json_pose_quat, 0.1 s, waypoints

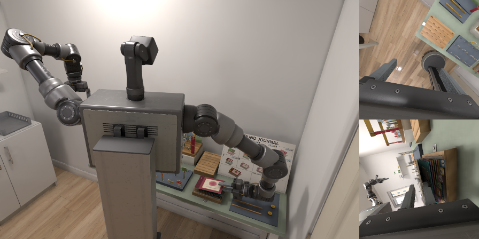R 286 -397 880, 33 93 -18, -5 -17 -98, 21. L 425 436 1292, 0 0 -100, 0 -100 0, 110. Base. Camera -719 -216 1797, 89 6 -45, 8 -100 3
{"right": {"position": [0.286, -0.397, 0.880], "rotation": [0.632, -0.757, 0.128, -0.111], "gripper": 0.021}, "left": {"position": [0.425, 0.436, 1.292], "rotation": [0.000, -1.000, 0.000, 0.000], "gripper": 0.110}, "base": [0.000, 0.000, 0.000]}

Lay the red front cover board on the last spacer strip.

{"right": {"rotation": [0.631, -0.757, 0.128, -0.110]}, "left": {"position": [0.425, 0.435, 1.292]}}
